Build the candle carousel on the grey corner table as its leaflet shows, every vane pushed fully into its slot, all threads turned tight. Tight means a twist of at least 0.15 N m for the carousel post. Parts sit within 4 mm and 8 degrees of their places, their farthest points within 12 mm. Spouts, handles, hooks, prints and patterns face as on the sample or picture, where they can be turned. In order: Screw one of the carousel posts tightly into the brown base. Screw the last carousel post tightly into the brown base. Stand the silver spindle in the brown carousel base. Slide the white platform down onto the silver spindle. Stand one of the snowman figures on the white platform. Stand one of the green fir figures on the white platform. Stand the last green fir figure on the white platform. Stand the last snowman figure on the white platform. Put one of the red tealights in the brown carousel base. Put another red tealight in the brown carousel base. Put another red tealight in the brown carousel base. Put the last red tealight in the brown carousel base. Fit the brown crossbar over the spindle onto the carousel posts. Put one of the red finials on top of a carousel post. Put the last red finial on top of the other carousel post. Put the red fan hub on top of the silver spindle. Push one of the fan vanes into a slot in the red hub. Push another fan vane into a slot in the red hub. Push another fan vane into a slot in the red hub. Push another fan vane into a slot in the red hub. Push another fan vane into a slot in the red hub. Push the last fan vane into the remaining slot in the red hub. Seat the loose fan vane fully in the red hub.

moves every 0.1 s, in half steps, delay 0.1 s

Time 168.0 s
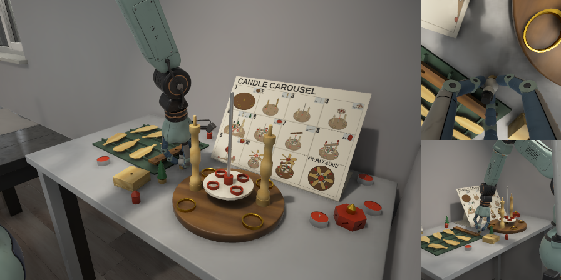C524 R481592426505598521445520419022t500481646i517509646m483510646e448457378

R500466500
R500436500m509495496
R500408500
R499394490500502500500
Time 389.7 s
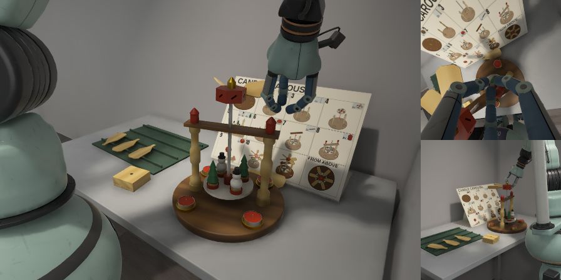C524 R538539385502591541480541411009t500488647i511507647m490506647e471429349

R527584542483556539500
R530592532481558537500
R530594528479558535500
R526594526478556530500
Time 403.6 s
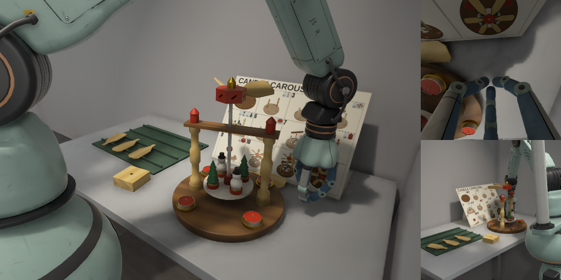C524 R558589379500600500539500408008t500488647i510506647m490506647e504460364

hold
hold
hold
Rt500495502i504502502m496502502
Rt500473505i526515506m474515506
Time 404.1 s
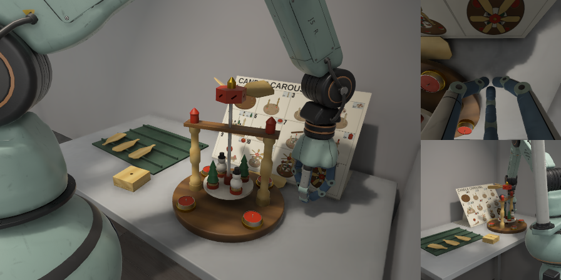C524 R558589379501600500540500408009t500487647i511506647m489506647e504459364

Rt500439501i557533500m443533500
Rt500419485i568539489m432539489
Rt500435479i557533481m443533481
Rt500461479
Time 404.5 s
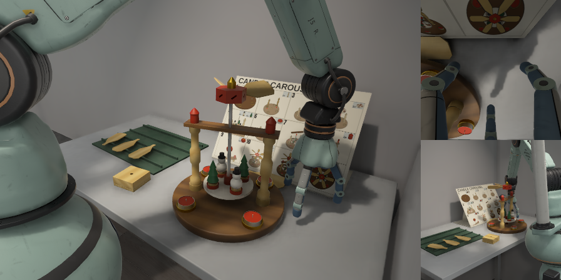C524 R558589379501600500540500408142t500408640i576544644m424544644e504460364

Rt500483488i520512485m480512485
Rt500491493
Rt500494494
Rt500498497
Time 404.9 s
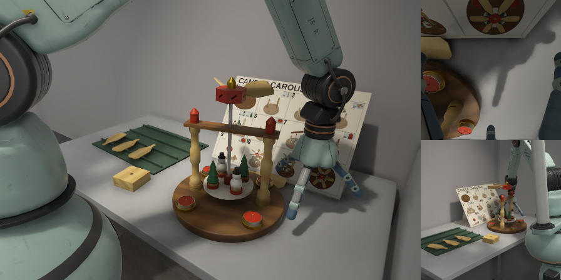C524 R558589379501600500540500408142t500391628i595555630m405555630e504460364

Rt500500499m499500499
R500508500
R502524500
R502534500
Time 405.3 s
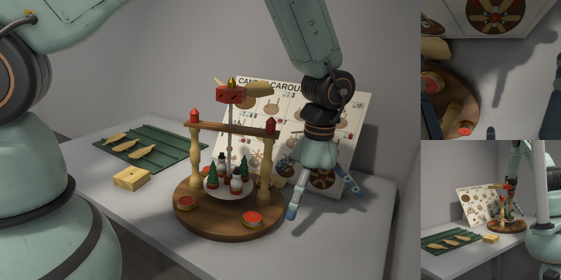C524 R558591379501600500540500408142t500391627i595555629m404555629e505461364

R500534500
R500526500500498500500
R500512500
R498504500
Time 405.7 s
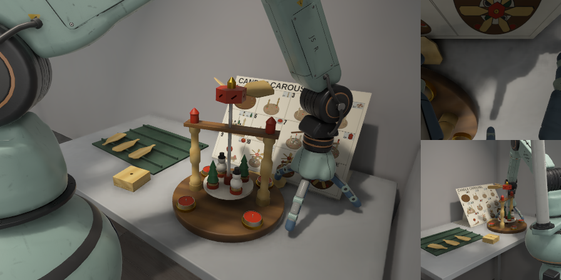C524 R558596379500600500541500409142t500391627i595555629m404555629e508465365

hold
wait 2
R500502500
R500506500
R500506500
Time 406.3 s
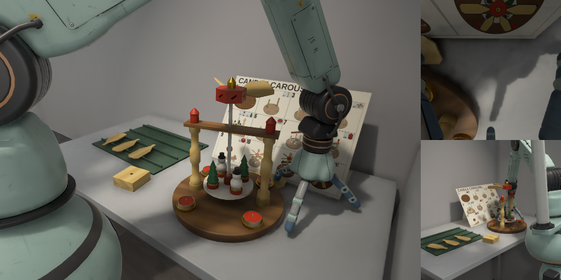C524 R558597379500600500541500409142t500391627i595555629m404555629e508465365

R500506500
R500506500
R500506500
R502506500
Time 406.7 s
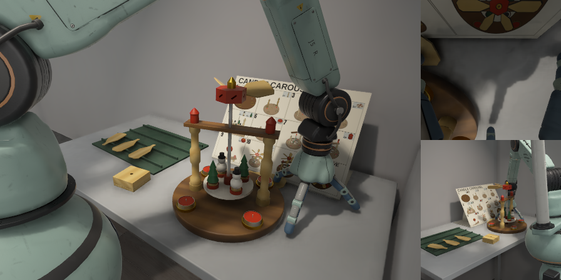C524 R558598379500600500541500409142t500391627i595555629m404555629e508466365

R500506500
R500506500
R500500500
R500498500
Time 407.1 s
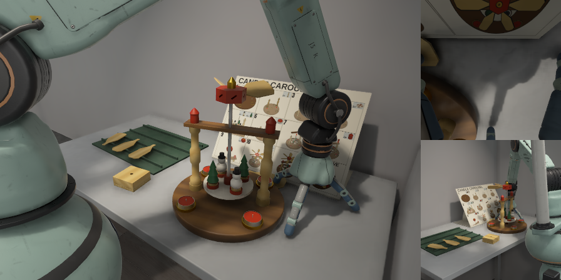C524 R558599379500600501541501409142t500391627i595555629m404555629e509466365

hold
hold
hold
hold
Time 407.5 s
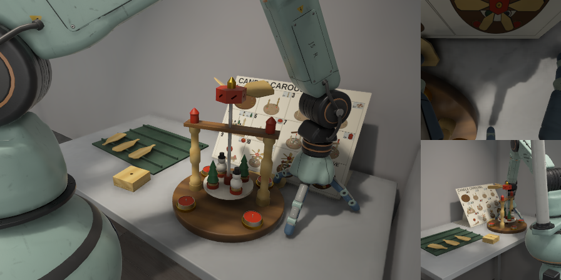C524 R558599379500600500541500409142t500391627i595555629m404555629e508466365

hold
R500502500
R500504500
hold
R502502496500502500500
R505502490500506500500
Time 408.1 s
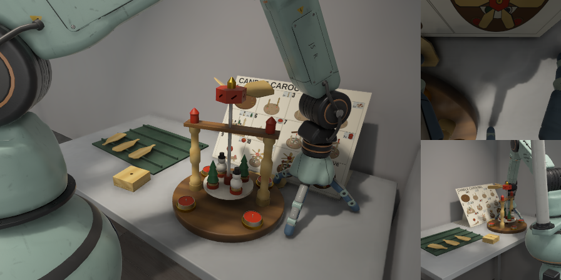C524 R558599379500600500540500409142t500391627i595555629m404555629e509467365

R507502485498508500500
R509500483496508500500
R509500485496508498500
R509502485498508498500
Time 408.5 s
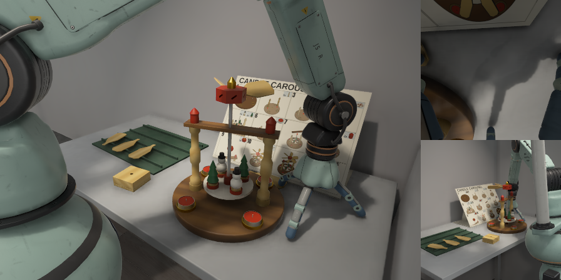C524 R560599375501600499535499406142t500391627i595555629m404555629e510467364

R507502483498508500500
R508502481496510500500
R506502476496516498500
R500502470498522500500
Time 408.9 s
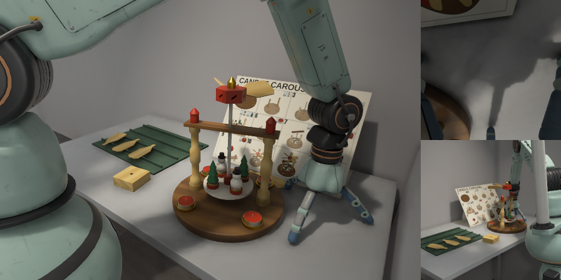C524 R561600371501600497527497404142t500391627i595555629m404555629e511467362

R496502468498524500500
R497502466498526500500
R495502465498528500500
R493502465498530500500
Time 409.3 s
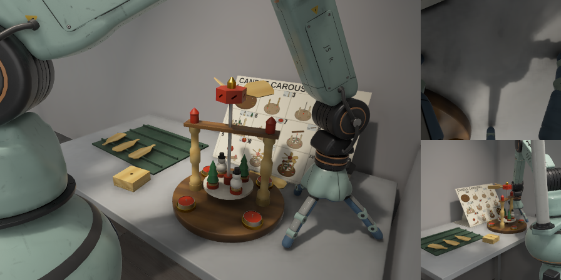C524 R560600364500600497507497400142t500391627i595555629m404555629e511466358

R491502467498530500500
R487502467496530500500
R485502467496532500500
R484502469498532500500
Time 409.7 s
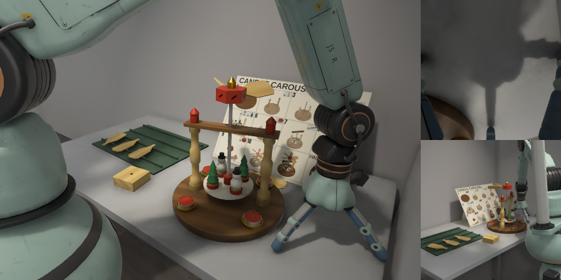C524 R558600356500600496484496401142t500391627i595555629m404555629e511465355

R486502473498528502500
R490502479498522502500
R495502488498514502500
hold
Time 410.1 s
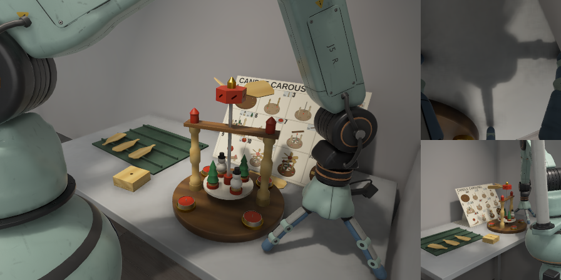C524 R555600352499600497468496405142t500391627i595555629m404555629e511464352

hold
R500502500498500500500
hold
hold
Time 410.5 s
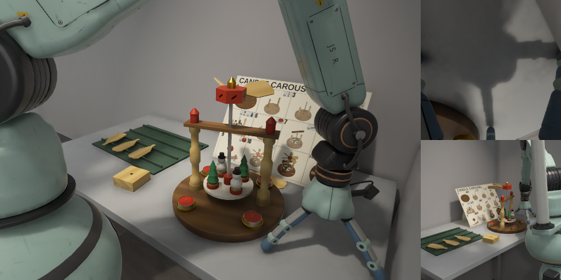C524 R555600352499600497467496406142t500391627i595555629m404555629e511463352

R501488510498496500500
R502478522498490500500
R503482534498478502500
R503490540498468502500
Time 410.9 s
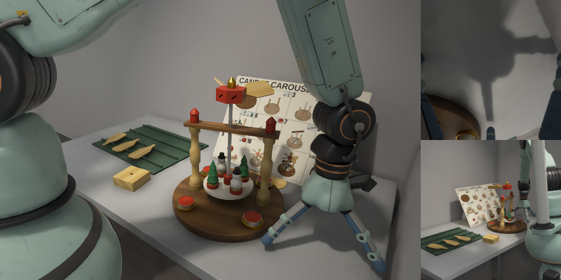C524 R555597356499600496475496403142t500391627i595555629m404555629e509462355

R505494542500464500500
R505494544502464500500
R505494542500466500500
R507494545500464500500
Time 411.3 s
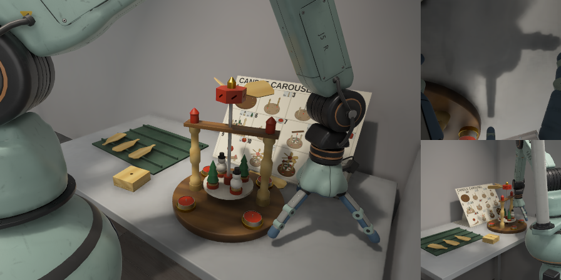C524 R557595365500600495501495400142t500391627i595555629m404555629e508462360

R507494545500464500500
R505494542502466500500
R505492542502466500500
R505494540500466500500
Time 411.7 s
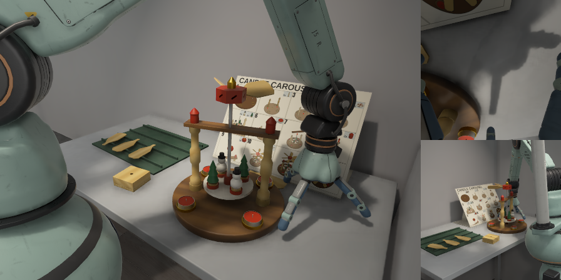C524 R558594375501600496528496404142t500391627i595555629m404555629e507463364

R503496534500470500500
R504496526500480500500
R503498514500490500500
R500500504
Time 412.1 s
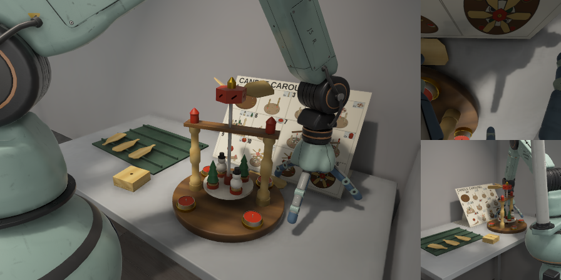C524 R559593381502600496543495410142t500391627i595555629m404555629e506463367

hold
hold
R500510500
R500520500
R500524500
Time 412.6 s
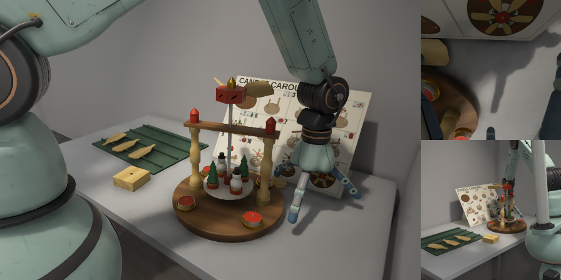C524 R558594381502600496543495410142t500391627i595555629m404555629e507465367

R500522500
hold
hold
hold
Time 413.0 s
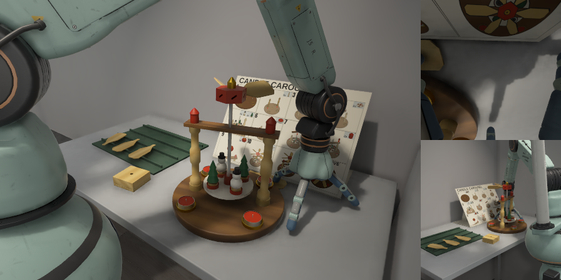C524 R558598381502600496543495410142t500391627i595555629m404555629e508466368

R500502500
hold
R500502500
R500504500
R500506500
R500506500500500500500
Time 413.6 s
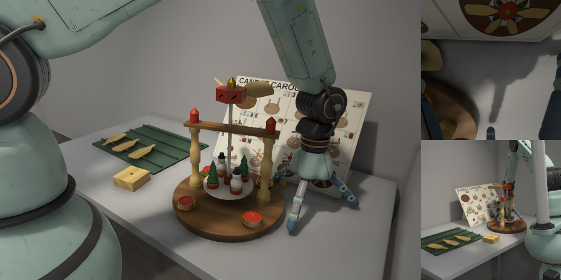C524 R558598381502600496543496410142t500391627i595555629m404555629e508467368

R500498500
hold
hold
hold
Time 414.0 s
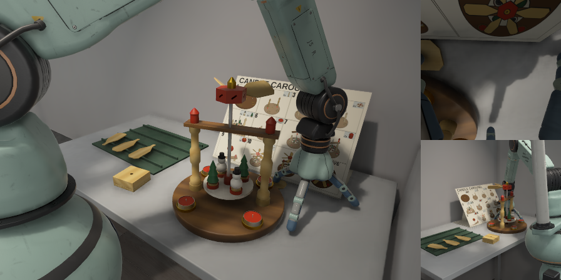C524 R558598381502600496543496410142t500391627i595555629m404555629e508467368

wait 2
R500502500
R502504498
R506502496
R506500494
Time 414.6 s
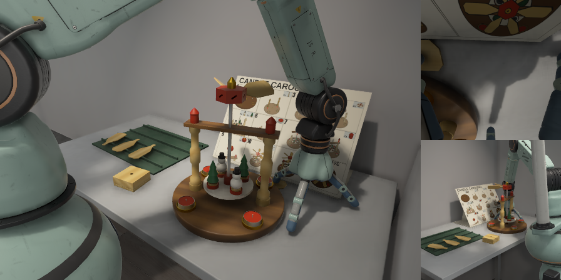C524 R559599381502600496543496410142t500391627i595555629m404555629e508467367

R508500495
R508500495500498500500
R508500495
R508500495500500500500
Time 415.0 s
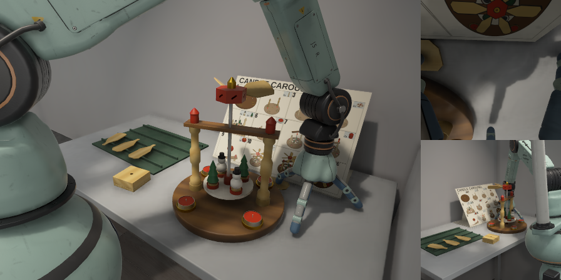C524 R560598379502600496544496410142t500391627i595555629m404555629e509468366

hold
hold
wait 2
R502502498
R507502492500502500500
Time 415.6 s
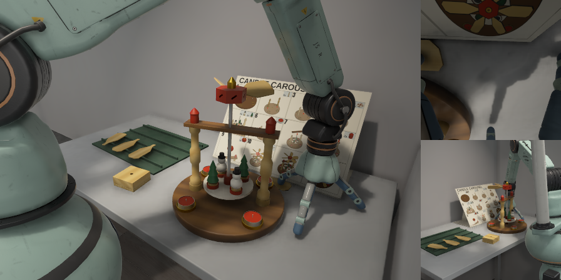C524 R561599379502600496544496410142t500391627i595555629m404555629e509468366

R511502485500504500500
R514502481500504498500
R512502481500506498500
R508500479500508500500
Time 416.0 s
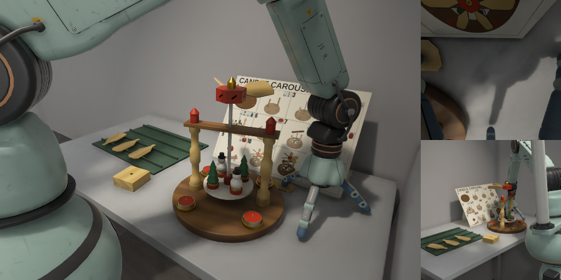C524 R564599376502600497541496409142t500391627i595555629m404555629e511469364

R506500476500512500500
R502500476498514500500
R500500476498516500500
R498500476498516500500
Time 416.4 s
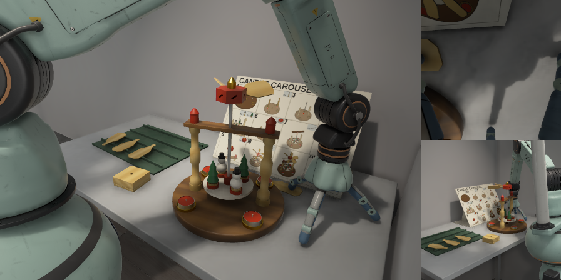C524 R564599371501600497533496406142t500391627i595555629m404555629e511468361

R498500476498514500500
R500500478500512500500
R499500482500512498500
R499500488
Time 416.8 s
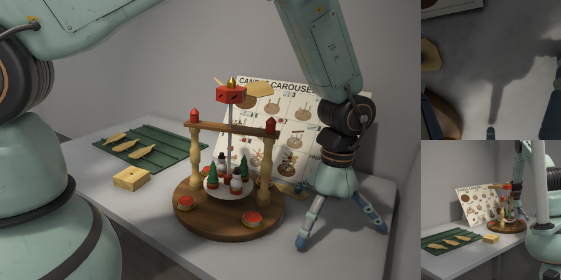C524 R564599366501600496523496403142t500391627i595555629m404555629e512467359

hold
hold
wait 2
R500502500
R496502494498506500500
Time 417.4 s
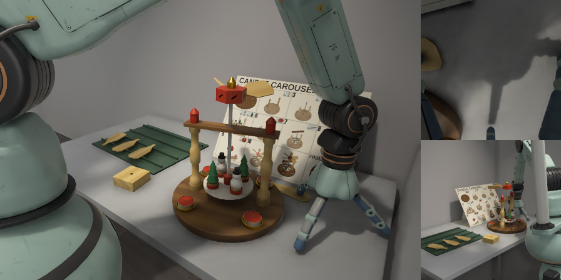C524 R564599365502600496521496402142t500391627i595555629m404555629e512467359

R491500487498514502500
R487500483500520500500
R486500479500524500500
R484500477498526500500
